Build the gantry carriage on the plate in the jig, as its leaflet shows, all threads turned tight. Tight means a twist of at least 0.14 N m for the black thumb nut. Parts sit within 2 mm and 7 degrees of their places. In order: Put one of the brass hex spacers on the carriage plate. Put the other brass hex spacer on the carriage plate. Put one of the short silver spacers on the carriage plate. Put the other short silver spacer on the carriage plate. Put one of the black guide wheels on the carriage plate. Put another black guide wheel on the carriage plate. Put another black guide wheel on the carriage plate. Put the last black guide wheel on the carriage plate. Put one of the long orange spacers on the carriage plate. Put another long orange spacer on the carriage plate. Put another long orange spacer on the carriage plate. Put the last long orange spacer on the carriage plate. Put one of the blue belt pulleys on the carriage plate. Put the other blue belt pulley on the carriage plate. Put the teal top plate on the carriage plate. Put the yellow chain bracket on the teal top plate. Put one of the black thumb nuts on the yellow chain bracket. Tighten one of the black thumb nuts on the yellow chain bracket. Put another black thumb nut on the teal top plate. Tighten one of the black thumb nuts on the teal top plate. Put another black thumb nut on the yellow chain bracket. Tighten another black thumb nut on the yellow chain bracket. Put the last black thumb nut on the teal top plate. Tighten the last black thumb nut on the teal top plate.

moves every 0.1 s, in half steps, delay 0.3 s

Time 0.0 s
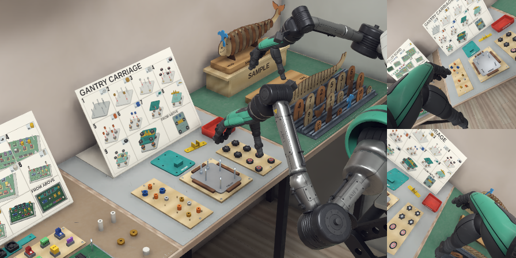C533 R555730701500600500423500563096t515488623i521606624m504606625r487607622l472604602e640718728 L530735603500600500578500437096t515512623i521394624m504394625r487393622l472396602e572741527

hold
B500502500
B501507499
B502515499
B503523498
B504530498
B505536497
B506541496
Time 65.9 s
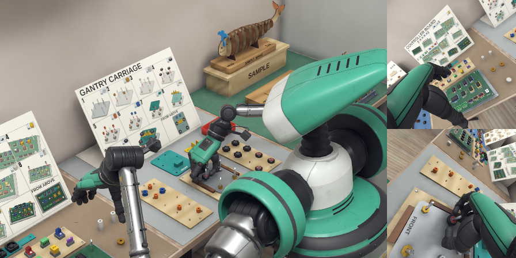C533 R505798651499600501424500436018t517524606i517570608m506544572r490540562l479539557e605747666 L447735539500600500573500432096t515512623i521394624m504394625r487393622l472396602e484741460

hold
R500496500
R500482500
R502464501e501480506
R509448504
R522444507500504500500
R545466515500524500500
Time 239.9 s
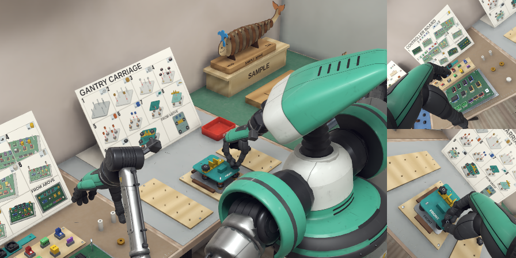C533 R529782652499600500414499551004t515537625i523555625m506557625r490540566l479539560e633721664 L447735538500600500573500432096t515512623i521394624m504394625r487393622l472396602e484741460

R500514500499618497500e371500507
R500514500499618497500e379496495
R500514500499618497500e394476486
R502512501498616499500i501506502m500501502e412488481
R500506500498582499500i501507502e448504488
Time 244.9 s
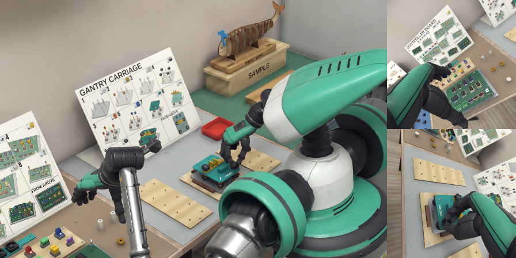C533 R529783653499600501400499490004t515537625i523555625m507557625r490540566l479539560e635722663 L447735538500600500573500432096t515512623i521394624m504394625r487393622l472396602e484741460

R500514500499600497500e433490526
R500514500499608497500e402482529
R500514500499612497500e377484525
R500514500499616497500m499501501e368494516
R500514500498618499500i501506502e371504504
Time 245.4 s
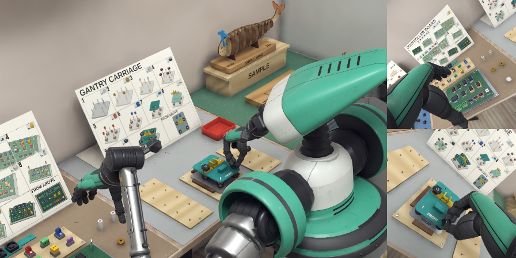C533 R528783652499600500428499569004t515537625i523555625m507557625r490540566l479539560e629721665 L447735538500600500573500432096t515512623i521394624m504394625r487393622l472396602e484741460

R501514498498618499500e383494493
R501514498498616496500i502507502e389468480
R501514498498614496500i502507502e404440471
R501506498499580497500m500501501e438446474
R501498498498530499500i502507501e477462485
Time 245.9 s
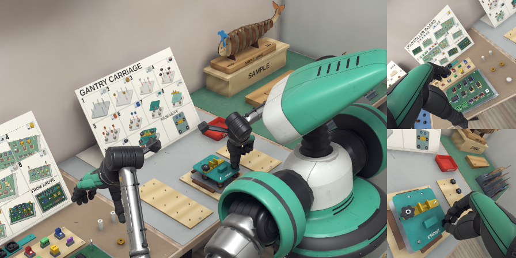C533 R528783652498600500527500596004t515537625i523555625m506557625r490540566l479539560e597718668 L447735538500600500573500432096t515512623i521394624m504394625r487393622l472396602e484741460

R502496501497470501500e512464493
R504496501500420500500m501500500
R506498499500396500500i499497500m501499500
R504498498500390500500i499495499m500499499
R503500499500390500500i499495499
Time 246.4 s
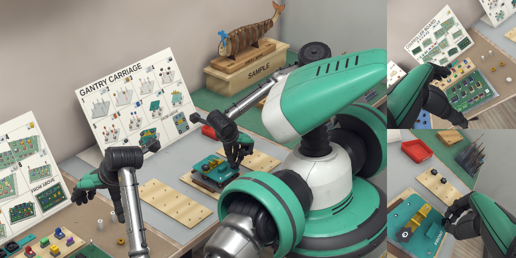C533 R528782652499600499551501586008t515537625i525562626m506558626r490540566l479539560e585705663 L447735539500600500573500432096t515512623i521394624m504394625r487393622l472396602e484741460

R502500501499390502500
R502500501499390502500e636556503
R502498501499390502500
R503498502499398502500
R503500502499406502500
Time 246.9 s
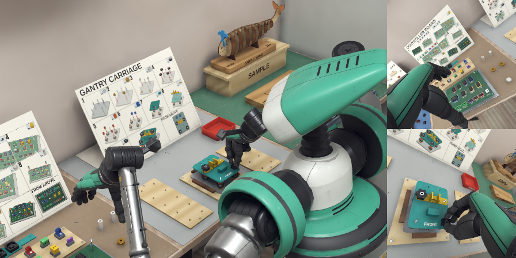C533 R528782652500600499452501588005t515537624i524557626m506557625r490540566l479539560e610706666 L447735539500600500573500432096t515512623i521394624m504394625r487393622l472396602e484741460

R501500503499412502500
R499500504499418502500
R499500504499422502500
R499498504499422502500e492508505
R498498503499420502500e476514511 Le499502502
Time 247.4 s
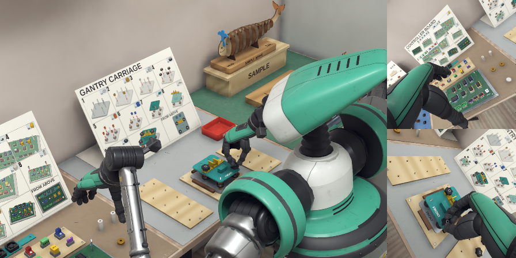C533 R529782652501600501401500517005t515537624i524557625m506557625r490540566l479539560e635717663 L447735538500600500573500432096t515512623i521394624m504394625r487393622l472396602e484741460

R498500503498416499500
R498500503500408500500
R497500501500396500500
R497498501499390502500
R497500501497390501500
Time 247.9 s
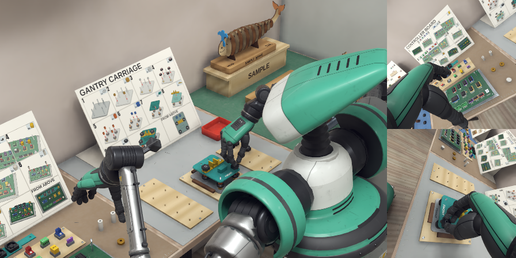C533 R529782654500600501417501444005t515537624i524557625m506557625r490540566l479539560e631719664 L447735539500600500573500432096t515512623i521394624m504394625r487393622l472396602e484741460

R498500499500390500500e399500508
R498500499501392498500
R498498499501426498500
R500500500501470498500
hold
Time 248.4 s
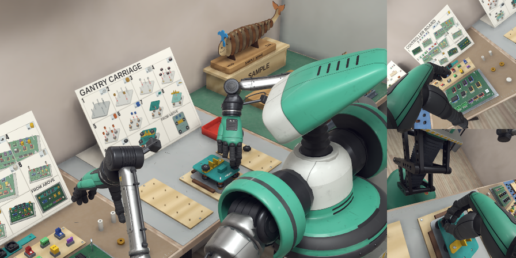C533 R528782653498600500503500400005t515537624i524557625m506557625r490540566l479539560e607720669 L447735539500600500573500432096t515512623i521394624m504394625r487393622l472396602e484741460

hold
R500508500
R500516500502508501500
R502514501502548501500e541502503
R501514503501592498500e583498501
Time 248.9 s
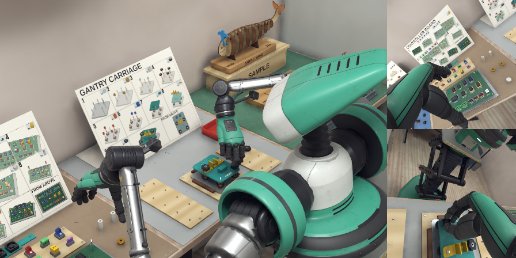C533 R528782653499600500526500403005t515537624i524557625m506557625r490540566l479539560e599721668 L447735539500600500573500432096t515512623i521394624m504394625r487393622l472396602e484741460

R502514504500612500500e600498496
R502512504500616500500
R502514504500614500500i500503501
R502514504502610501500
R503512502500600500500i499503501
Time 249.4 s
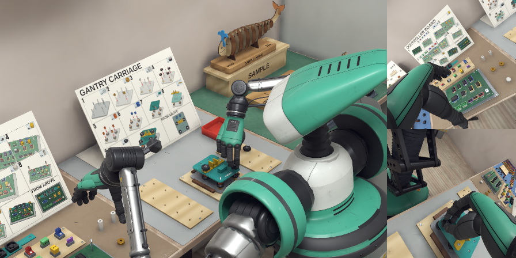C533 R528783653500600501461500408004t515537625i524555625m506557625r490540566l479539560e613720668 L447735538500600500573500432096t515512623i521394624m504394625r487393622l472396602e484741460

R503514502500588500500m501500501
R503514502500582500500e535496487
R503514502500582500500i500503501
R503514502499582497500
R503514502499582497500m500502501
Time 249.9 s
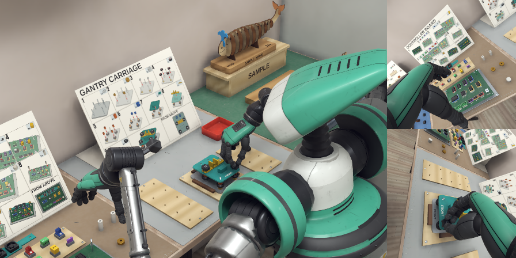C533 R529783653499600501403500475004t515537625i523556625m506556625r490540566l479539560e633721663 L447735538500600500573500432096t515512623i521394624m504394625r487393622l472396602e484741460

R502514501501588498500i501503502
R502514501501596498500
R502514501498604499500
R502514501498612499500m500502501
R502514501499616497500i501504501e369490518
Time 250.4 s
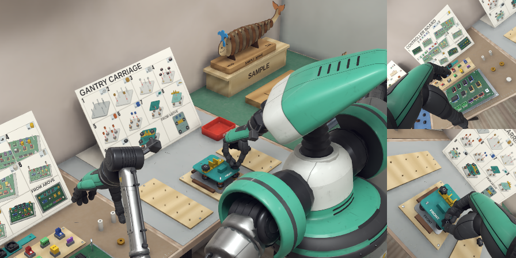C533 R528783652499600500414499550004t515537625i523556625m507556625r490540566l479539560e633720664 L447735538500600500573500432096t515512623i521394624m504394625r487393622l472396602e484741460

R500514500499618497500m499502501e369496508
R501514498499618497500e378500497
R501514498498618496500i501505501e395496489
R501508498498588496500i501505501e427498488
R503498499499540497500i501505501
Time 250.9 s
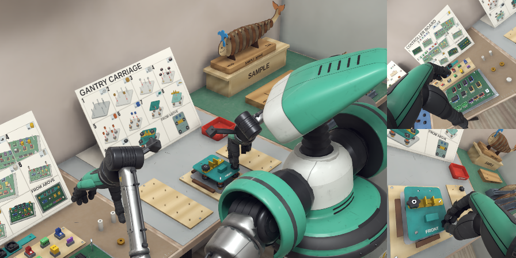C533 R528783653498600500501500600004t515537625i523555625m506557625r490540566l479539560e604717668 L447735538500600500573500432096t515512623i521394624m504394625r487393622l472396602e484741460

R504496501498482499500
R504496501499428502500m501500500
R506498499499398502500i500498500e581486507
R504498498500390500500i499497499m500499499
R503498499500390500500i499497499e614500498
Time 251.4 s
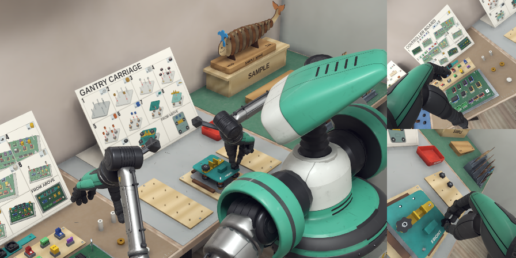C533 R528783653500600499535501594007t515537625i524560626m506558626r490540566l479539560e591716667 L447735539500600500573500432096t515512623i521394624m504394625r487393622l472396602e484741461

R502498501499390502500
R502498501499390502500
R503500502499392502500
R501500503499400502500
R501500503499410502500
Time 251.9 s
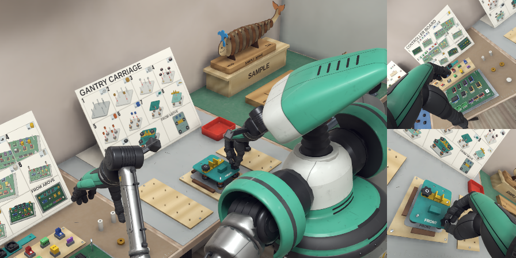C533 R529782652501600499438501579005t515537624i524557625m506557625r490540566l479539560e618716667 L447735539500600500573500432096t515512623i521394624m504394625r487393622l472396602e484741460

R501498503499416502500e525502490
R499498504499418502500
R498498503499420502500
R498498503499418502500
R498500503499410502500
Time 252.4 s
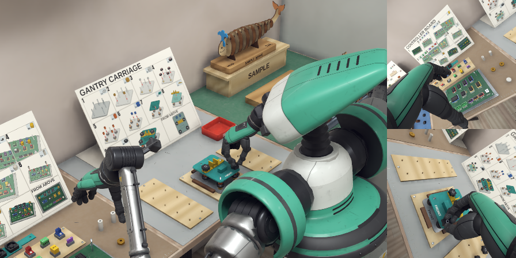C533 R529782653501600501400501502005t515537624i524557625m506557625r490540566l479539560e636720662 L447735539500600500573500432096t515512623i521394624m504394625r487393622l472396602e484741460

R499500502499402502500e439512520
R497500501498394499500
R498500499498390499500
R498500499500390500500e402502515
R497500501500390500500
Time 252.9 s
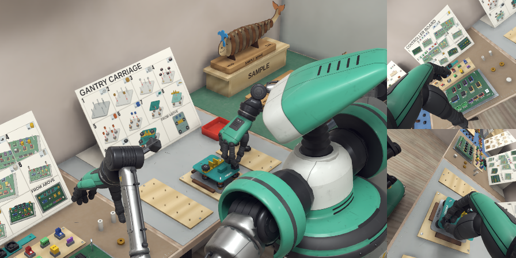C533 R529782654500600501431501427005t515537624i524557625m506557625r490540566l479539560e627721666 L447735539500600500573500432096t515512623i521394624m504394625r487393622l472396602e484741460

R497498501500388500500e397494500
R498498499500394500500e405484493
R498498499501430498500
R500500500
R502500501503496499500
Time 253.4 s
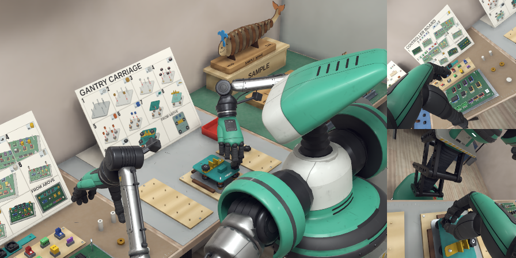C533 R528782653498600500527500404005t515537624i524557625m506557625r490540566l479539560e601722669 L447735539500600500573500432096t515512623i521394624m504394625r487393622l472396602e484741460

hold
R501500503
R502508501
R502516501500506500500
R502514501502544501500e533502505
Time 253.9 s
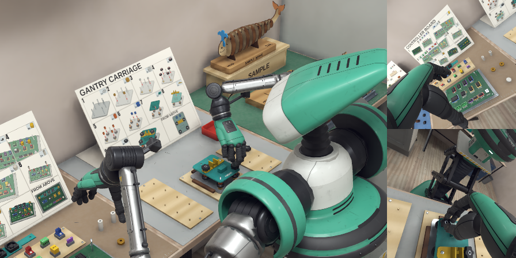C533 R528782653499600500547501412005t515537624i524557625m506557625r490540566l479539560e594720668 L447735539500600500573500432096t515512623i521394624m504394625r487393622l472396602e484741460

R501512503502588501500e569500507
R502512504500612500500e595504504
R502512504500618500500m501500501e606506498
R502512504500618500500e609506490
R502512504500618500500i500502501e605502482
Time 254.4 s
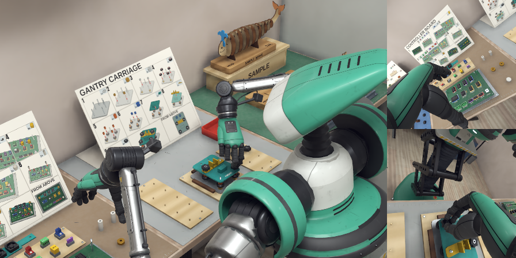C533 R528783653499600501506501400004t515537624i524555625m506557625r490540566l479539560e601720668 L447735538500600500573500432096t515512623i521394624m504394625r487393622l472396602e484741460

R503514502500608500500e588502479
R503514502500598500500e566502479
R503514502500590500500e552502482
R503514502500586500500m500502501
R503514502500582500500i501502502
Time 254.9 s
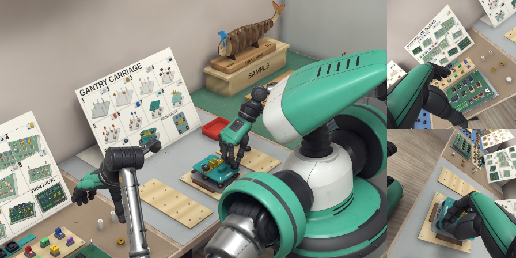C533 R529783653500600501417500445004t515537625i523556625m507555625r490540566l479539560e627721666 L447735538500600500573500432096t515512623i521394624m504394625r487393622l472396602e484741460

R504514501499582497500
R503514502499586497500i501503501
R502514501499588497500
R502514501499596497500i500504501
R503514499499606497500i500504501m499501501
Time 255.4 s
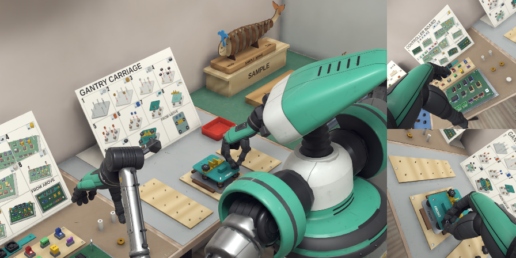C533 R529783653500600500402500520004t515537625i524555626m507557626r490540566l479539560e636721662 L447735538500600500573500432096t515512623i521394624m504394625r487393622l472396602e484741460

R502514501500612500500i500504501e388486525
R502514501501616498500i500504501e371488519
R502514501499618497500e369498508
R501514498498618496500e376500496
R501514498498618496500i501505502e388478485
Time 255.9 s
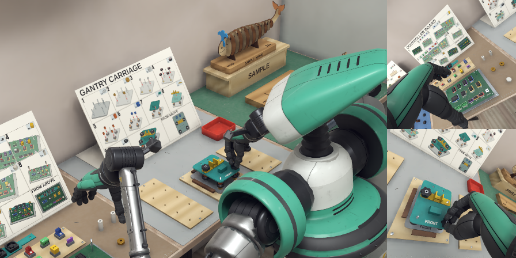C533 R528783652498600500458500591004t515537625i523555625m506556625r490540566l479539560e618719668 L447735538500600500573500432096t515512623i521394624m504394625r487393622l472396602e484741460

R502514501499616497500m501503501e409484482
R503508499499586497500i501505502e448500488
R503498499498540499500
R504496501498484499500i501506501
R504496501500432500500m500499500
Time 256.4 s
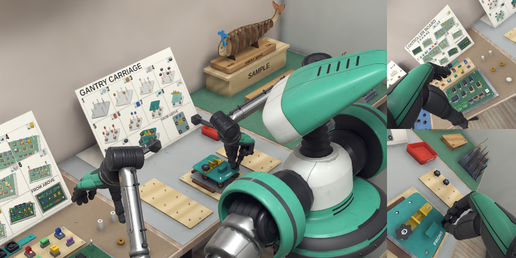C533 R528783653499600500559500581004t515537625i523555625m506556625r490540566l479539560e589715666 L447735538500600500573500432096t515512623i521394624m504394625r487393622l472396602e484741460

R503496499500404500500i500498499
R501498498500396500500i499496499m500498499e579482511
R503500499500394500500
R503500499500394500500
R503498499499394502500e617514493
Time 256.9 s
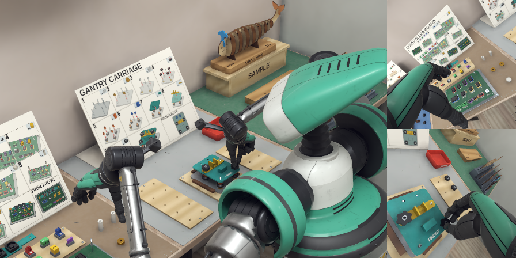C533 R528782653500600499520501598007t515537624i524560626m506557626r490540566l479539560e594714667 L447735538500600500573500432096t515512623i521394624m504394625r487393622l472396602e484741460

R504500501497394501500i500499500
R503498502500396500500
R501500503499400502500
R501500503499406502500
R499500504499414502500e534506489
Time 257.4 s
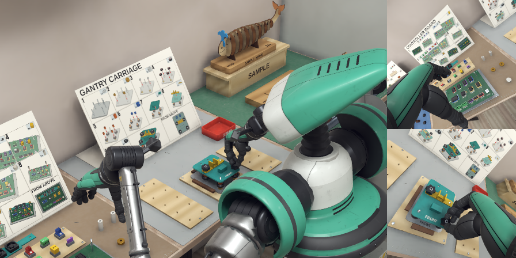C533 R529782652501600499428501570005t515537625i523557626m507556625r490540566l479539560e622715666 L447735539500600500573500432096t515512623i521394624m504394625r487393622l472396602e484741460

R499498504497418501500
R499498504497420501500
R498500503497420501500
R498500503499416502500
R498498503499406502500
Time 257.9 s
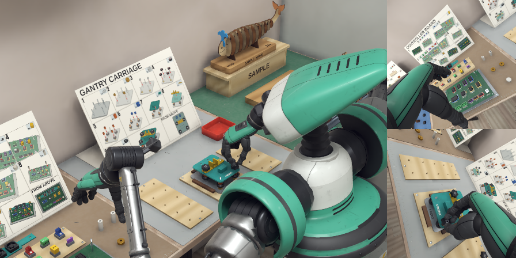C533 R529782653501600501400501493005t515537625i523556626m507556625r490540566l479539560e636719662 L447735538500600500573500432096t515512623i521394624m504394625r487393622l472396602e484741460

R497498501500398500500
R498500499500394500500
R497500501500392500500
R497500501498394499500e402502511
R498500499498408499500
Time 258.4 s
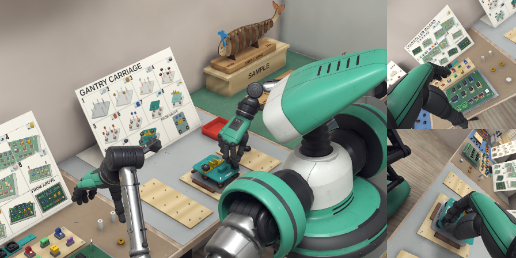C533 R529782654500600501440501420005t515537625i523556626m507556625r490540566l479539560e624719666 L447735539500600500573500432096t515512623i521394624m504394625r487393622l472396602e484741460

R498500499500446500500
R500500500
hold
hold
R500508500
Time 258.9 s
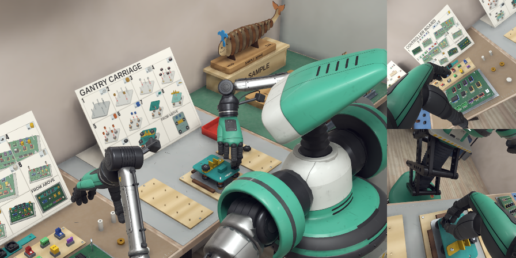C533 R528782654499600500509500400005t515537625i523556626m507556625r490540566l479539560e603720669 L447735539500600500573500432096t515512623i521394624m504394625r487393622l472396602e484741460

R500516500501506498500
R502514501501544498500e533498500
R502514501502584501500e573498498
R502512504502604501500e598500492
R504512505500608500500i501503501e595500486
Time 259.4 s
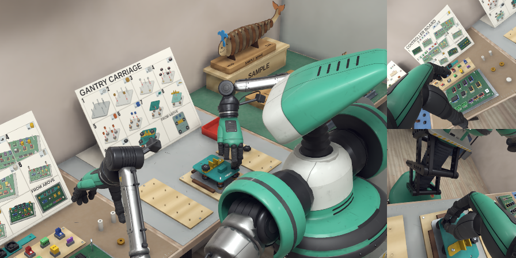C533 R528783653500600501504501400004t515537625i523555625m506556625r490540566l479539560e603720669 L447735538500600500573500432096t515512623i521394624m504394625r487393622l472396602e484741460

R502512504500606500500i501504501m500501501
R502512504500602500500
R503514502500596500500i500504501
R502514501500588500500i500504501
R502514501500584500500i500504501
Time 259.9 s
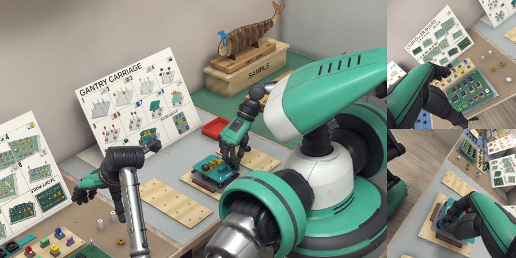C533 R529783653500600501421501438004t515537625i524555625m506556625r490540566l479539560e625719666 L447735538500600500573500432096t515512623i521394624m504394625r487393622l472396602e484741460

R502514501500582500500i500505502
R502512501500580500500
R503512502499584497500
R501512503499592497500i501505502m500502501
R501514503500600500500i501505501
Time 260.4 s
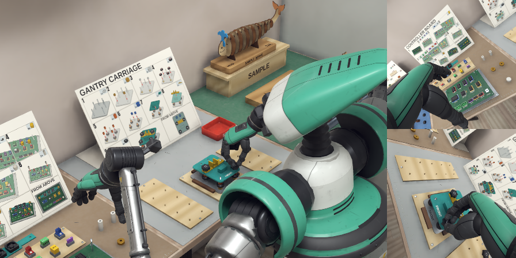C533 R529783652499600500401499512004t515537625i523555625m506556625r490540566l479539560e636721662 L447735538500600500573500432096t515512623i521394624m504394625r487393622l472396602e484741460

R501514503500604500500
R501514503499608497500m500502501
R501512503499608497500i501506502e374496514
R502512501499608497500m500503502e382502505
R503512499498608499500e393504495
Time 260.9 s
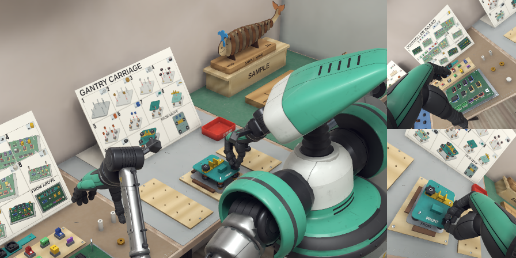C533 R528783652499600500447500585004t515537625i523556625m506556625r490540566l479539560e622719667 L447735538500600500573500432096t515512623i521394624m504394625r487393622l472396602e484741460

R504508498498588499500e418492490
R506500499499546497500e458480492
R507496497498494496500t500495500i500503499m499505501
R506496499498438499500t500489500i499507499m499512501e550484504
R504498501499402502500m500511499
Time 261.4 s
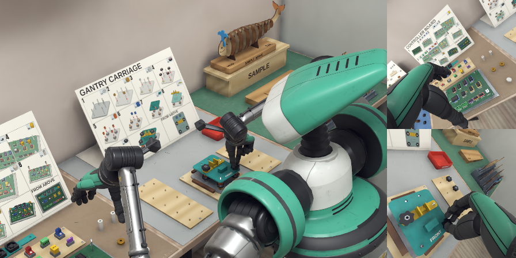C533 R528783653498600500531500595009t515537625i524561627m507559626r490540566l479539560e594718668 L447735539500600500573500432096t515512623i521394624m504394625r487393622l472396602e484741460

R504498501499388502500m500505499e614500500
R503500499500386500500m501500499
R502498501500386500500
R502498501501408503500e600518479
R502496501499452504500m500499500
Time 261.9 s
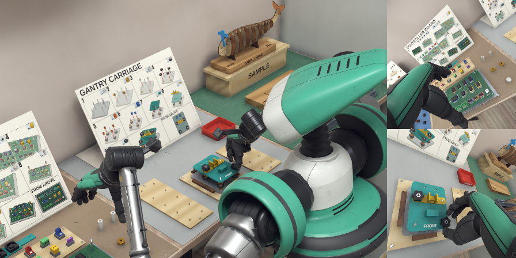C533 R529782652500600499461501592028t515526624i523568626m506570626r490540566l479539560e610715668 L447735538500600500573500432096t515512623i521394624m504394625r487393622l472396602e484741460

R500498500
hold
hold
R499508502
R499516502
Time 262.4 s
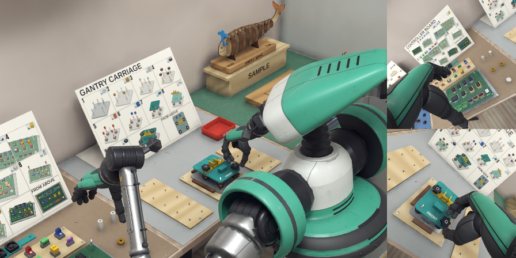C533 R529782652500600500420500560027t515526624i523568626m507568625r490540566l479539560e629718665 L447735538500600500573500432096t515512623i521394624m504394625r487393622l472396602e484741460

R500518500
R498516499t500503500i500496500m500497500
R498510499t500505500i500494500m500495500
Rt500505500i500494500m500495500
Rt500501500i500494500m500494500
